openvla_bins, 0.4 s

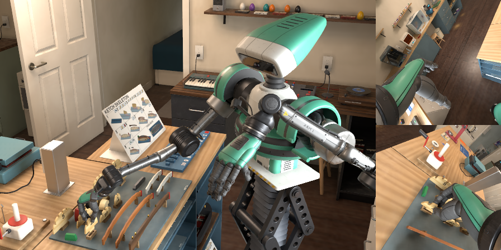R -364 349 1611, 1 91 41, -94 -13 31, 2, tips 15 37 124, 24 54 125, 6 53 126, -9 40 61, -21 40 55. L 106 149 1087, 1 91 42, 82 -25 52, 96, tips 15 12 123, 21 -106 124, 4 -106 125, -12 -107 122, -28 -104 102. Base. Camera 1074, -1 -91 -42

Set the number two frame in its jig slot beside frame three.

150 82 163 128 150 137 0 128 128 128 128 128 128 128 128 128 127 129 126 127 129 125 128 128 128 128 128 128 255 128 128 128 128 128 128 128 128 128 128 128 128 128 128 128 128 128 128
